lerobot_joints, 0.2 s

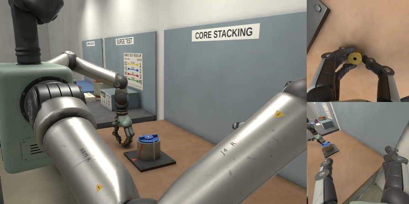R joints -2 70 38 96 -74 34 147, 527 -444 301, 61 72 -33, 75 -66 -4, 126, tips 0 -75 145, 23 74 147, 0 74 147, -23 74 147. L joints 113 54 -129 108 -67 7 83, 493 335 25, 1 0 -100, -54 84 0, 29, tips 0 18 142, 23 -15 144, 0 -29 147, -23 -9 142. Torso joints 713. Base. Camera -37 -800 499, 52 83 -21, 85 -53 -1
{"right_j1.pos": -1.8, "right_j2.pos": 70.4, "right_j3.pos": 37.7, "right_j4.pos": 96.0, "right_j5.pos": -74.3, "right_j6.pos": 33.6, "right_j7.pos": 146.7, "right_grip.pos": 100, "right_thumb_x.pos": 0.0, "right_thumb_y.pos": -75.3, "right_thumb_z.pos": 145.1, "right_index_x.pos": 23.0, "right_index_y.pos": 73.6, "right_index_z.pos": 146.7, "right_middle_x.pos": 0.0, "right_middle_y.pos": 73.6, "right_middle_z.pos": 146.7, "right_ring_x.pos": -23.0, "right_ring_y.pos": 73.6, "right_ring_z.pos": 146.7, "left_j1.pos": 113.3, "left_j2.pos": 54.2, "left_j3.pos": -128.6, "left_j4.pos": 107.9, "left_j5.pos": -67.3, "left_j6.pos": 6.7, "left_j7.pos": 83.2, "left_grip.pos": 23, "left_thumb_x.pos": 0.0, "left_thumb_y.pos": 17.5, "left_thumb_z.pos": 142.3, "left_index_x.pos": 23.0, "left_index_y.pos": -15.3, "left_index_z.pos": 144.2, "left_middle_x.pos": 0.0, "left_middle_y.pos": -29.2, "left_middle_z.pos": 147.3, "left_ring_x.pos": -23.0, "left_ring_y.pos": -8.8, "left_ring_z.pos": 142.3, "t1.pos": 713.3, "forward.pos": 0.0, "left.pos": 0.0, "turn_left.pos": 0.0}

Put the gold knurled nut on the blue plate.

{"right_j1.pos": -1.8, "right_j2.pos": 70.3, "right_j3.pos": 37.9, "right_j4.pos": 96.0, "right_j5.pos": -74.4, "right_j6.pos": 33.6, "right_j7.pos": 146.7, "right_grip.pos": 100, "right_thumb_x.pos": 0.0, "right_thumb_y.pos": -75.3, "right_thumb_z.pos": 145.1, "right_index_x.pos": 23.0, "right_index_y.pos": 73.6, "right_index_z.pos": 146.8, "right_middle_x.pos": 0.0, "right_middle_y.pos": 73.6, "right_middle_z.pos": 146.8, "right_ring_x.pos": -23.0, "right_ring_y.pos": 73.6, "right_ring_z.pos": 146.8, "left_j1.pos": 115.2, "left_j2.pos": 54.4, "left_j3.pos": -127.4, "left_j4.pos": 108.8, "left_j5.pos": -69.6, "left_j6.pos": 8.1, "left_j7.pos": 84.4, "left_grip.pos": 11, "left_thumb_x.pos": 0.0, "left_thumb_y.pos": -3.5, "left_thumb_z.pos": 133.2, "left_index_x.pos": 23.0, "left_index_y.pos": -5.3, "left_index_z.pos": 141.2, "left_middle_x.pos": 0.0, "left_middle_y.pos": 0.8, "left_middle_z.pos": 137.3, "left_ring_x.pos": -23.0, "left_ring_y.pos": -8.8, "left_ring_z.pos": 143.3, "t1.pos": 713.3, "forward.pos": 0.0, "left.pos": 0.0, "turn_left.pos": 0.0}
